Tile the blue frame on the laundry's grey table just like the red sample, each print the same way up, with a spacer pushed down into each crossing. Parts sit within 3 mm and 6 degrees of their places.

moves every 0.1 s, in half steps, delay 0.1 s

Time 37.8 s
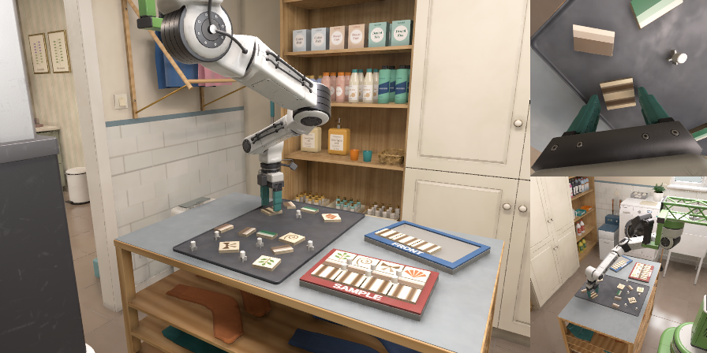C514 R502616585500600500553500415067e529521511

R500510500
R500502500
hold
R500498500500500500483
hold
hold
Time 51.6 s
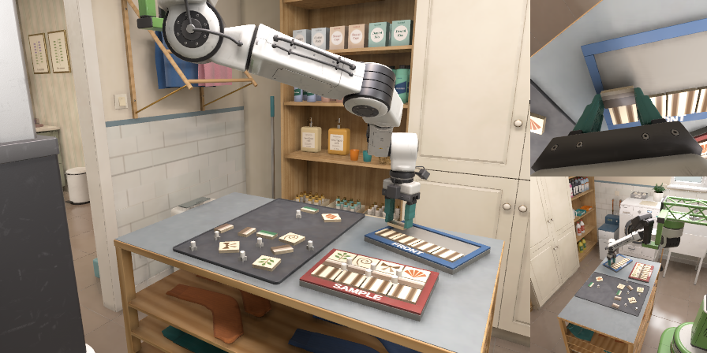C514 R596610526500600500560500420055e554510464

R498500499500500500500
hold
R500500500
hold
hold
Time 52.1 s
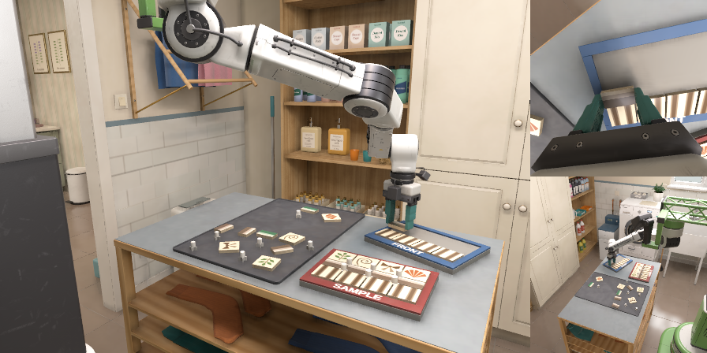C514 R597610526500600500560500420055e554510464

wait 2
R499500502
R497504500
R497508500
R500510500
R500508500
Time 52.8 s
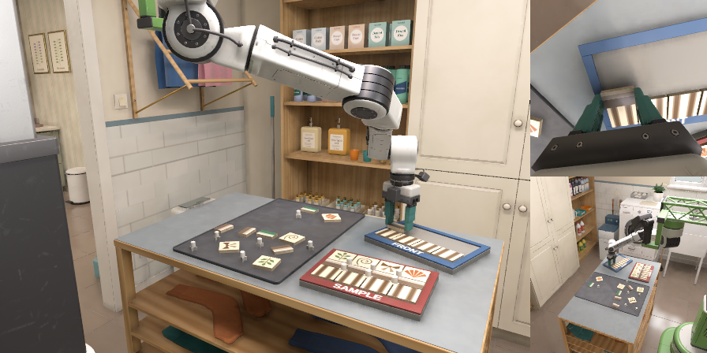C514 R596612526500600500560500420055e553511465

R500508500
R501508498
R500508500
R499504502500500500510
R499502502500500500506
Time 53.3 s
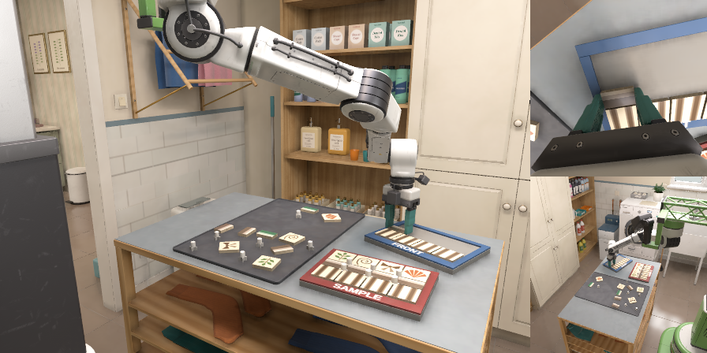C514 R596614526500600500561500420055e553513466

hold
hold
hold
hold
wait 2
R498488499
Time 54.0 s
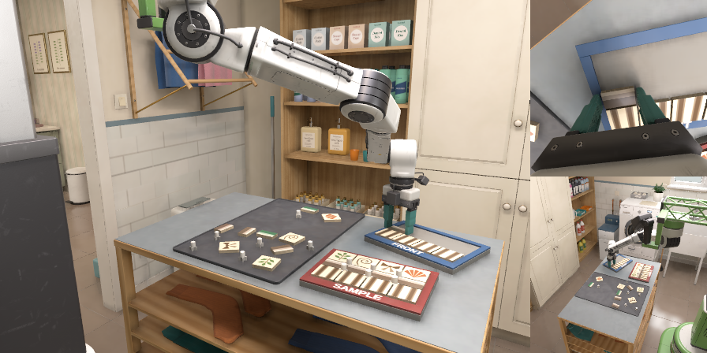C514 R596614527500600500560500420061e553513466

R498476499
R500470500
R500472500
R500474500
R500476500
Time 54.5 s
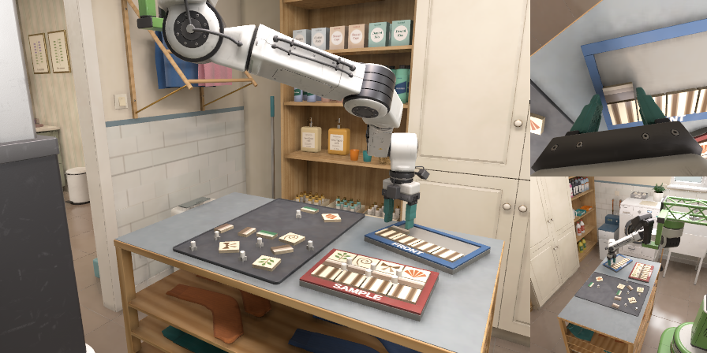C514 R596608527500600500560500420061e554509463

R500484500
hold
hold
hold
B500495500
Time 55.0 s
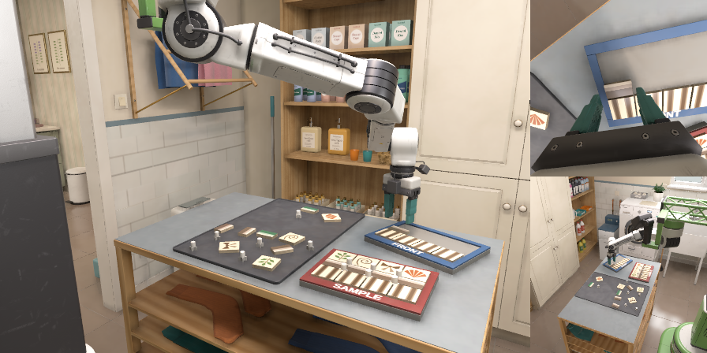C514 R596606527500600500560500420061e555508462

B500486500
B499476500
B499467500
B499460500
B499454500
